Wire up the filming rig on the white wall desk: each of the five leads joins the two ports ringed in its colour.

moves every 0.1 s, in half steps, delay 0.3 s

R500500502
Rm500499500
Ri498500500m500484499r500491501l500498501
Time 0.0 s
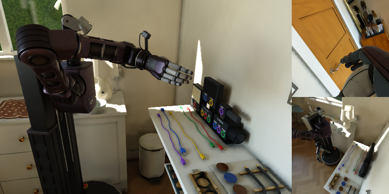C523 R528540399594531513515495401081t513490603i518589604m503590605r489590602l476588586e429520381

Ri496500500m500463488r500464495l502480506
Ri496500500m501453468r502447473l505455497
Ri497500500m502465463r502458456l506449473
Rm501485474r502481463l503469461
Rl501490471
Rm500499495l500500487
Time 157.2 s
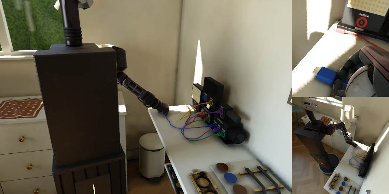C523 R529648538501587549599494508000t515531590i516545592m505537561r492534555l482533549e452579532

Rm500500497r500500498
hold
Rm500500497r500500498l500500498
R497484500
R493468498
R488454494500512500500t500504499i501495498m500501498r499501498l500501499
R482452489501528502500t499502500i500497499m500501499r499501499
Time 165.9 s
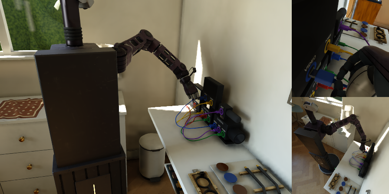C523 R574612510546588510512505401000t514531590i516543591m506537555r492536548l482534544e496533533

Rt500503499i500497499
Ri500497498
Rt500504498m500500499r500500499l500500499
hold
Rt500500499i500502500m500500501r500500501l500500501
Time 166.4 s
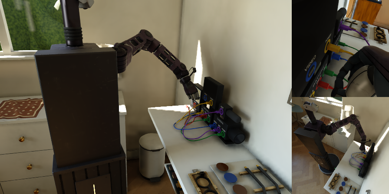C523 R574612510546588510512505401000t514533590i516542591m506537556r492535549l482534545e496533533

Rt500496500i499507500
Rt500494501i499509501m500498504r500499505l501499505
Rm500499504
Rm500499503r500499504
Rm499501503
Ri500501500
R495504504500496500500
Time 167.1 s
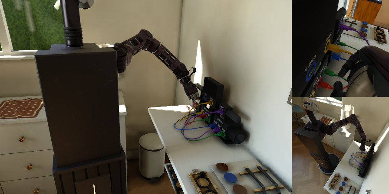C523 R574612510546588510512505401003t514528590i515551592m506536560r492534554l482533549e496533533

R492518516499486498500
R489532528495476496500
R485546536494466495500
R484554539494462495500
R485558536494460495500
R486560535494460495500
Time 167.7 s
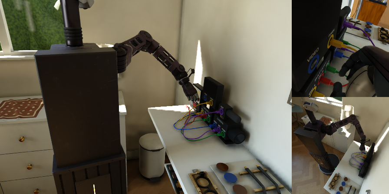C523 R573615512546588512519504402005t514527591i515552592m505537562r492533555l482533550e494536534

R487560530493460498500
R488558527493462498500
R490550520495468496500
R492536516498476497500
R496518508
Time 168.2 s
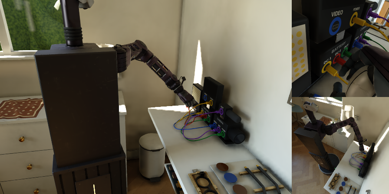C523 R570630522543587522551497414005t514527591i515552592m505537562r492533555l482533550e487551537

R497506502500496500500
R499500498
hold
hold
hold
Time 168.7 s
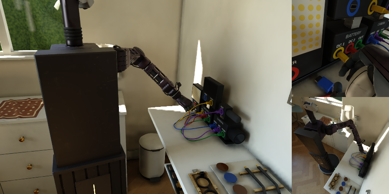C523 R569637525541587526563494422005t514527591i515552592m505537562r492533555l482533550e485557537

R498492517500492500500t500496500i499503500
R496486538497484500500
R492484563496474498500
R492488576496468498500
R493496580496466498500
R494502575497470500500
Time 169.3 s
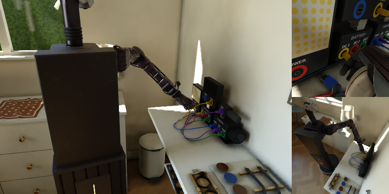C523 R569635531539588529569493428010t514524591i514555592m505537562r492533555l482533550e483556538

R494508559499476498500
R495510544499480498500
R495508524
R497502510
hold
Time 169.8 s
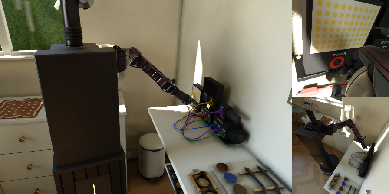C523 R567635546533588534582491444010t514523591i514555592m505537562r492533555l482533550e481557538

hold
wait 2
R507514500511490494500
R515530504520480490500
R520546503520478490500
R515548504515484494500
